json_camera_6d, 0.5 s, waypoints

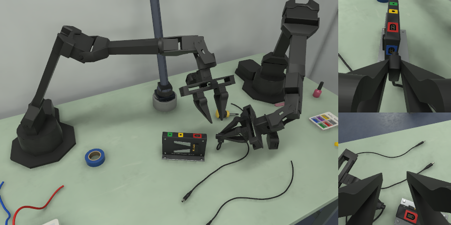R 126 14 681, 24 97 2, -95 24 -22, 29. L 171 72 779, -82 36 44, 9 -67 73, 13. Camera 646, 1 -77 -64
{"right": {"position": [0.126, 0.014, 0.681], "rotation": [0.216, -0.029, -0.976, -0.946, 0.239, -0.217], "gripper": 0.029}, "left": {"position": [0.171, 0.072, 0.779], "rotation": [-0.559, -0.646, -0.520, 0.094, -0.672, 0.734], "gripper": 0.013}}

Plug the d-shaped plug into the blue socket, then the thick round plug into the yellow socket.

{"right": {"position": [0.126, 0.014, 0.681], "rotation": [0.218, -0.029, -0.976, -0.946, 0.239, -0.218], "gripper": 0.029}, "left": {"position": [0.172, 0.069, 0.787], "rotation": [-0.567, -0.688, -0.452, 0.121, -0.613, 0.781], "gripper": 0.003}}
